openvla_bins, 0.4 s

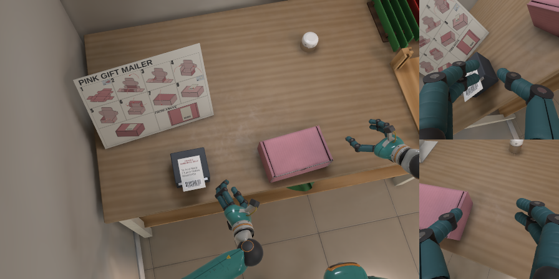R 497 -24 1260, -41 -42 81, 85 -49 17, 80, tips 0 -49 145, 12 48 147, -12 47 147. L 63 155 1216, -19 -64 74, 74 40 54, 25, tips 0 20 144, 12 -22 146, -12 -22 146. Base. Camera 2146, 0 -34 -94

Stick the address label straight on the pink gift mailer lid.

128 128 128 128 128 128 162 128 128 128 128 128 128 128 128 128 97 147 124 136 77 175 48 128 128 128 128 130 128 128 130 128 128 128 128
